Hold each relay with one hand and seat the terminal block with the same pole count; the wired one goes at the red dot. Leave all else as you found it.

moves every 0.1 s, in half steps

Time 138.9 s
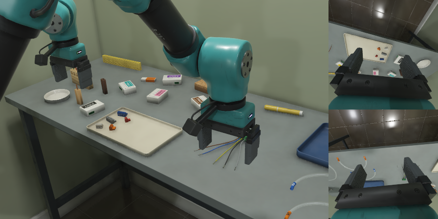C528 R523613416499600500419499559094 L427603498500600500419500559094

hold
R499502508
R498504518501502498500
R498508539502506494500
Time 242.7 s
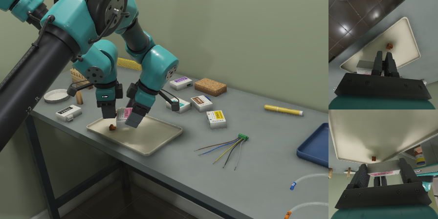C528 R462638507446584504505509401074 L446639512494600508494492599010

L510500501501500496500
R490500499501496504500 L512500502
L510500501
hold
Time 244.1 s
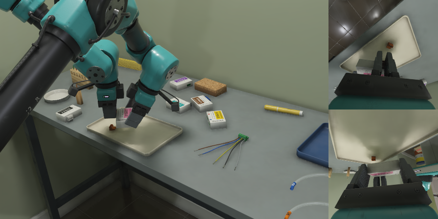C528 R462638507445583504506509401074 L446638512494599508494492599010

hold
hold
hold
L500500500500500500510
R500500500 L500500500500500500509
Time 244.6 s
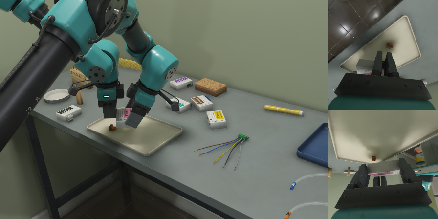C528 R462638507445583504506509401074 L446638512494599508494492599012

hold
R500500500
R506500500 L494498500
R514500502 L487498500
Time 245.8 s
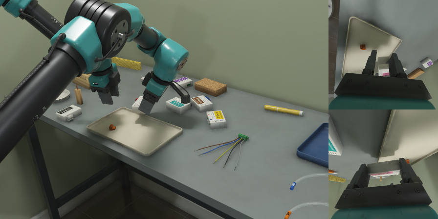C528 R475641534455587520463502407074 L445633535509597521544477587033

R522510606498552499500 L527482597524562497500
R522512602500550500500 L527480597526560498506
R518518586501542503500 L527478597530560499500
R514528568501534503500 L529480600533560502505
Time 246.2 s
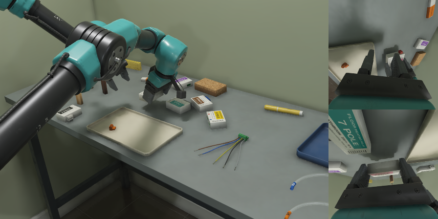C528 R479643555464587533433500425074 L451629556522592532577463552044

R510534541502520501500 L529480600535558503500
R504536520502510501500 L529478600537558504505
R502530507 L527478599538556506500
R501522503 L527480597539554509505
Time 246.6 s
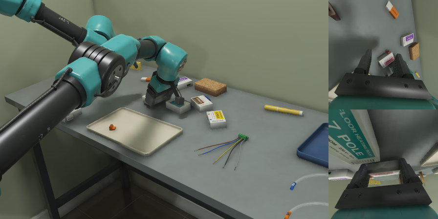C528 R481650561467587537426500432074 L457625577535584542591460504054

R500516500 L529478600541554509500
R500508500 L527478597543550510505
L527480591543544510500
L523482583541538511500
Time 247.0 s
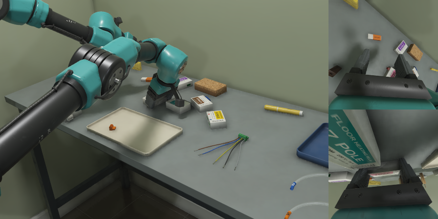C528 R481652561467587537426500432074 L462621598546573551587473459064

R500508500500500500520 L522482574537534510504
L520484568532530511500
L518486561530526510500
L515488545525518508500
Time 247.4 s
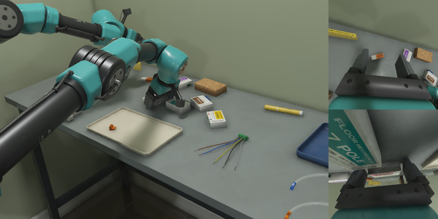C528 R481652561467587537426500433093 L466617612553564556576493435068

L510492533517512506500
L507496517
L503500505503502499500
hold
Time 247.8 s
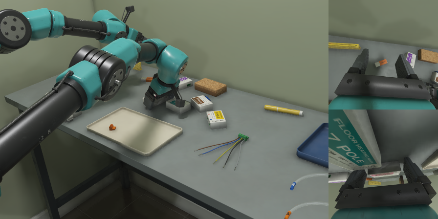C528 R481652561466587537426500432094 L468616616555560558572500431068

L499500502
hold
hold
R498498499 L511508493
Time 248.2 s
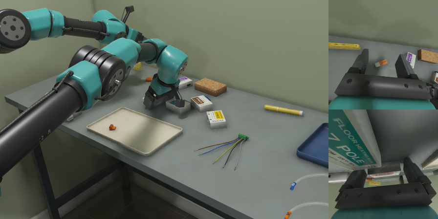C528 R481652561466587537426500432094 L468616617555560558572500431068

R498488499 L522516484
R500474500 L542530469
R504462499500502500500 L555540459
R514460490496510501500 L569552449
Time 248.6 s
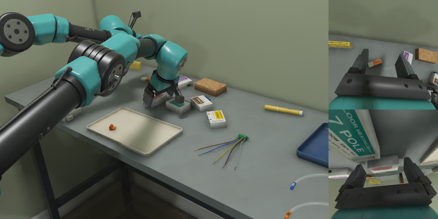C528 R481649561467587537426500433094 L474621612555560558572500431068

R526462477489518503500 L574554446
R545470460482530505500 L578558441
R560482444475542507500 L575556444500500500500
R572488433473550506500 L565552454
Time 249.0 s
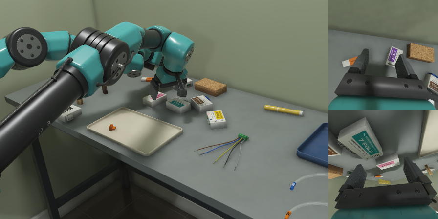C528 R490641552471590532413490452094 L492634598555560558572500431068

R575492430471554505500 L549548466
R580492427472558503500 L530536478
R578492429472558501500 L516522489
R579492427475558500500 L505510497
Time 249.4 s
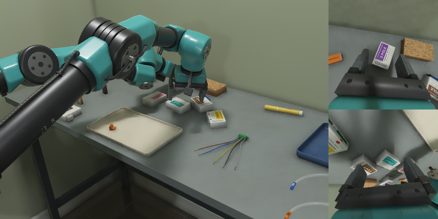C528 R508639537480595522402481495094 L500642593555560558572500431068

R579494427475560498500
R583492426478562497500
R580494427478560497500
R581492425478562495500 L500500500
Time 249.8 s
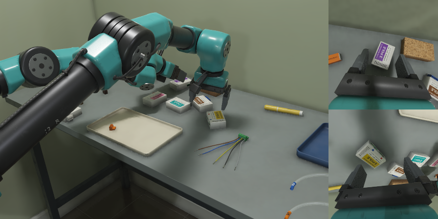C528 R525638521490599512411485542094 L500643593555560558572500431068

R578494429482560492500
R572492435484556491500
R560494444488548492500
R542496461492532493500
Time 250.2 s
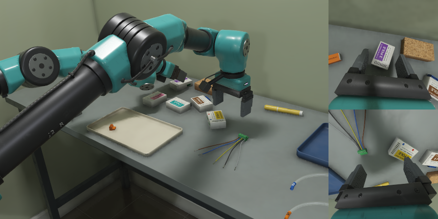C528 R541636507498600503435497576094 L500643593555560558572500431068

R527498475495520496500
R511498491496510499500
R503500497
hold
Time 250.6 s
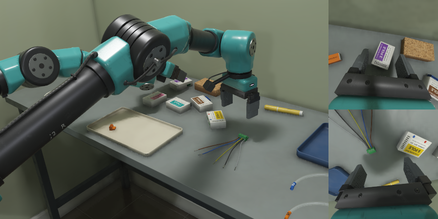C528 R544636503500600500443500582094 L500643593555560558572500431068

hold
hold
R500500500 L500506500
L500512500
L500520500
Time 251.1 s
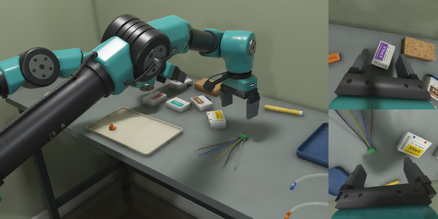C528 R544636503500600500443500582094 L500644593555560558572500431068

L500524500
L500528500
L500526500
L502520501
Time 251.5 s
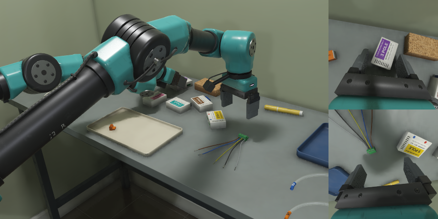C528 R544636503500600500443500582094 L500649593555560558572500431068

L502512501
hold
L500502500
L500502500500500500460
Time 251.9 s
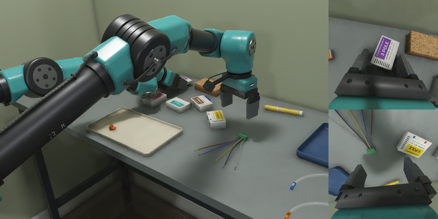C528 R544636503500600500443500582094 L500651593555560558572500431068

L500500500500500500460
L500500500500500500460
hold
hold
hold
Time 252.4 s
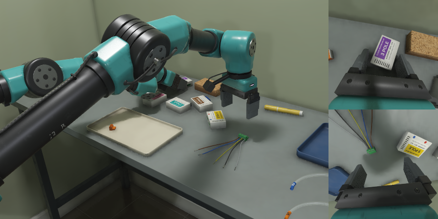C528 R544636503500600500443500582094 L500651593555560558572500431064

L500500500500500500460
L500500500500500500460
L500500500500500500490
L500500500500500500490
L500500500500500500490
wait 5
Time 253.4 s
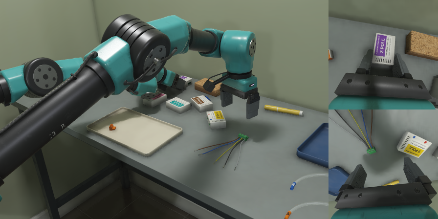C528 R544636503500600500443500582094 L500651593555560558572500431049

L500490500
L500480500
L500464500
L501452498
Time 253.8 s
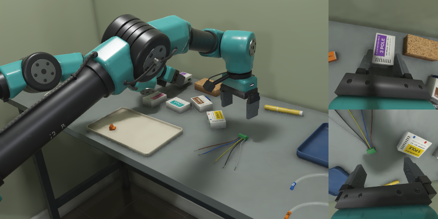C528 R544636503500600500443500582094 L500646593555560558572500431049

L496446492497496501500
L493448483495492503500
L485460463491484503500
L479476443488474505500
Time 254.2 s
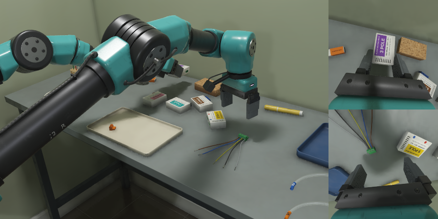C528 R544636503500600500443500582094 L498636587548564560579498438049

L472490424485466506500
L468500412483460507500
L465504409485456508500
L463506406487454508500
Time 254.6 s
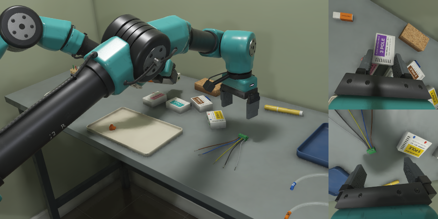C528 R544636503500600500443500582094 L492635571530571563592497461049

L463504406491454508500
L466504405496454507500
L465502407498452508500
L464504404500452506500
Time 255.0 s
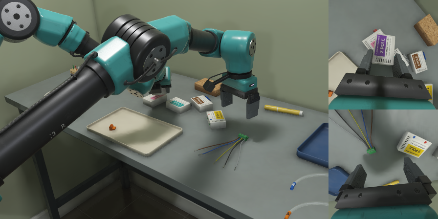C528 R544636503500600500443500582094 L483636548501575566600500499049

L464502404504452508500
L464502404506452506500
L464502404511452506500
L465502407513456506500
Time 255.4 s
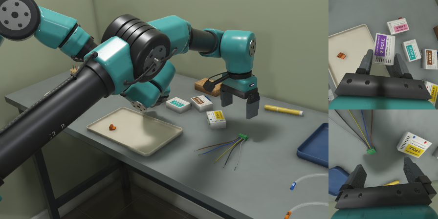C528 R544636503500600500443500582094 L475636528475570567594502533049

L466506409515458507500
L470510419517462506500
L477524436513470504500
L486536458510482503500
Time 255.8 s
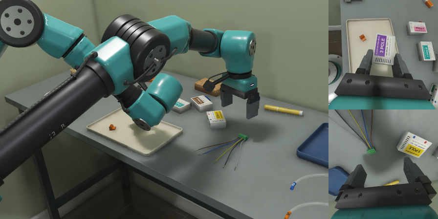C528 R544636503500600500443500582094 L470639512457562566584500555049

L492550479505490504500
L499550491
L498544499
L500532500
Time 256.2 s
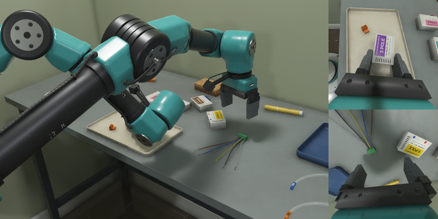C528 R544636503500600500443500582094 L469649511454560566582500557049

L500520500
L500508500
L500506500
L500506500498500499520
hold
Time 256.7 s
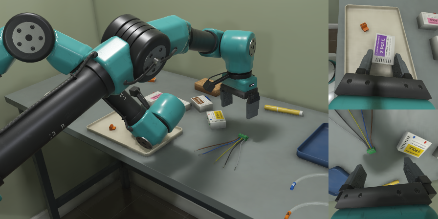C528 R544636503500600500443500582094 L469650511454560566582500557049

hold
hold
hold
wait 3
L500494500
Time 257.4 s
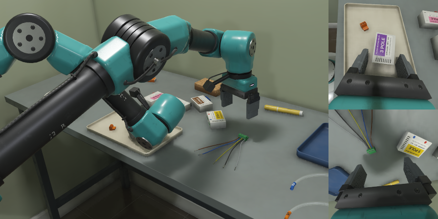C528 R544636503500600500443500582094 L469651511455560565582500557069

L500486500
L500474500
L497466501501498498497
L491466503499496491500
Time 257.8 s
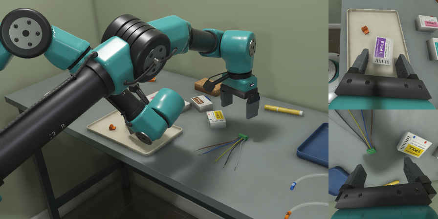C528 R544636503500600500443500582094 L469645511455561565582500557066

L484472503494494485495
L477482507488488477500
L469494511484484472494
L464502514483480467500
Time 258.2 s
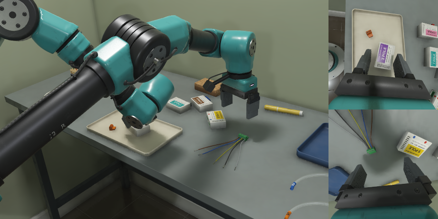C528 R544636503500600500443500582094 L465642512459570559578493563057

L463506511482478465494
L461506510480476466500
L462506513479476468494
L462506513478474470500
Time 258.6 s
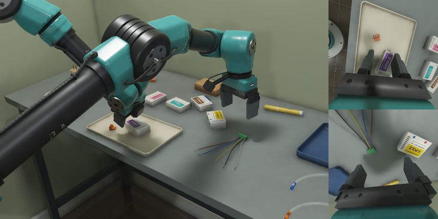C528 R544636503500600500443500582094 L457643514471586542563484576045

L460506512476474469493
L463504511476474471500
L463504511475474473495
L463506511475472475500
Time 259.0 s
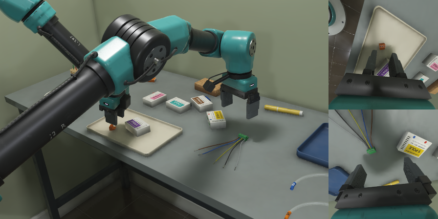C528 R544636503500600500443500582094 L448644517485596522543486589032

L465506512475474479496
L470510509478478482500
L479512508483484486500
L488514505490490492500
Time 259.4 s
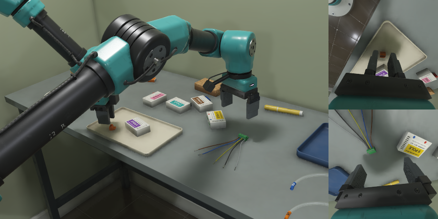C528 R544636503500600500443500582094 L441646519499600503523498597027

L494510500494494498500
L496506499
L499502502500500500500
hold
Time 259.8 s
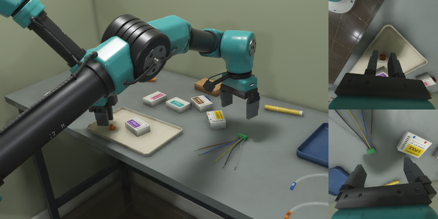C528 R544636503500600500443500582094 L440648519500600500521500598027

L500500500
hold
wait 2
L500506500
L500512500
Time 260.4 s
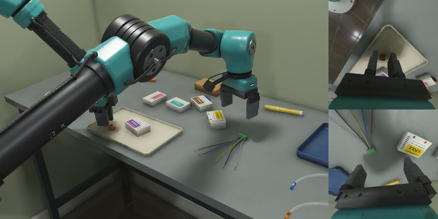C528 R544636503500600500443500582094 L440649519500600500521500598027

L500522500
L500526500
L500522500
L500516500
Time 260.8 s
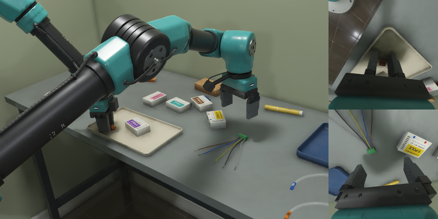C528 R544636503500600500443500582094 L440653519500600500521500598027

hold
L500502500500500500473
hold
hold
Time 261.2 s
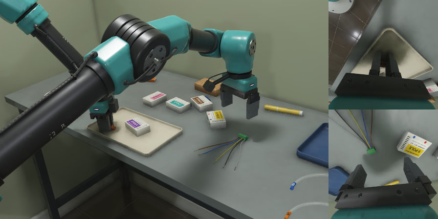C528 R544636503500600500443500582094 L440654519500600500521500598016

hold
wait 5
L500492500
L500484500
L502470501
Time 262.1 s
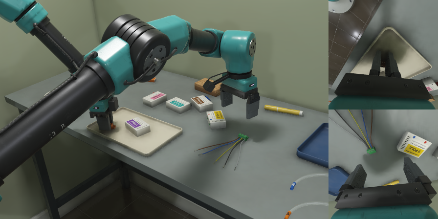C528 R544636503500600500443500582094 L440653519500600500521500598015

L504462501498504499500
L513458506499516497500
L523464512499530496500
R489500501503500499500 L534472517498546493500
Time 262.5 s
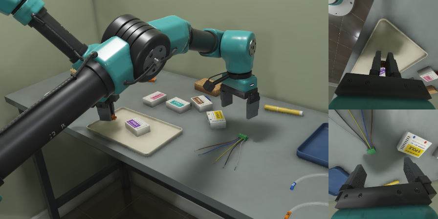C528 R544636503500600500443500582094 L442645520501600499529500596015

R475502505504500495500 L543480522499558491500
R455502509505500491500 L549486524502564488500
R434502508508500490500 L549488522502566488500
R417502511510500489500 L551486525502566486500
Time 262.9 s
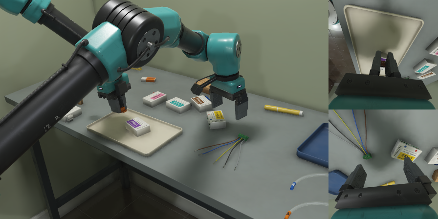C528 R537637504505600503443500582094 L452641525508600497567497574015

R406504511511500487500 L551486525504566487500
R401504512511500487500 L549486524507566485500
R399504513511500487500 L551486525507568485500
R401506514511498487500 L551488525509568486500
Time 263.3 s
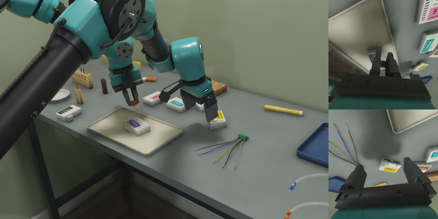C528 R514638507516598511443500582094 L464637531517598493595485526015

R401506512511498485500 L551486525509566484500
R401506512511500485500 L551486525510566482500
R401506512511500487500 L549488524512564483500
R401506512511500487500 L543488518514558483500
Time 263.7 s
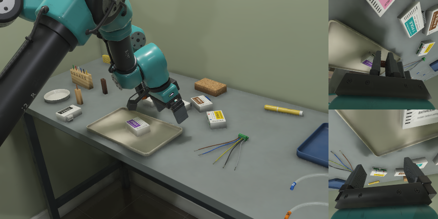C528 R492639509527594519443500582094 L475634536525596490594474477015

R400506511511500487500 L535490509511552485500
R406506511511500487500 L518494497508538490500
R410508513511500487500 L502498486506526494500
R425510511510500489500 L494498481504512495500
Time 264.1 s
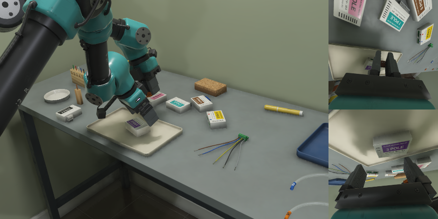C528 R473640511536590525443500582094 L479633537529595489581469450015

R445514507507500492500 L491500482
R467516504504500495500 L493500489
R484512503
R495506503
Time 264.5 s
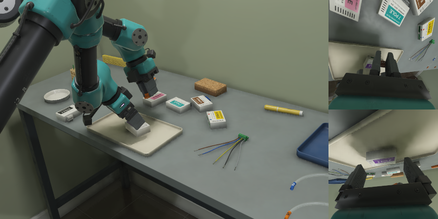C528 R463643512541587529443500582094 L478633534530595489579468447015

hold
hold
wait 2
R501504498
R501508496500502500500
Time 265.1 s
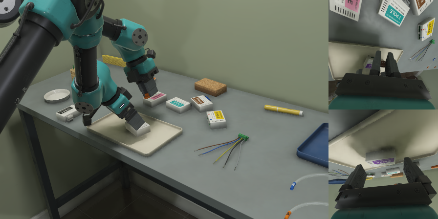C528 R462644513541587529443500582094 L478633534530595489579468447015

R500516494
R498522493
R499526497
R500526500
